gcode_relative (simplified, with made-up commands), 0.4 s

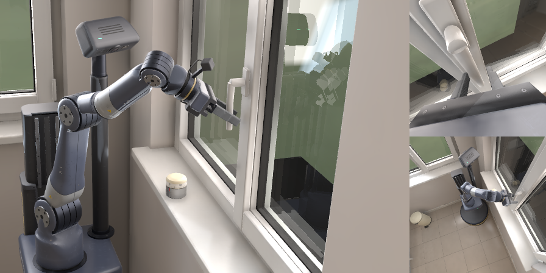R 447 380 352, 19 82 -53, 97 -23 0, 43. Camera 1878 -246 952, -86 33 -39, 34 94 5

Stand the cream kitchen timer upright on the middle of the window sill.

G91 G1 X-29.2 Y-41.0 Z3.6 A-3.2 B-7.3 C7.0 S92.5
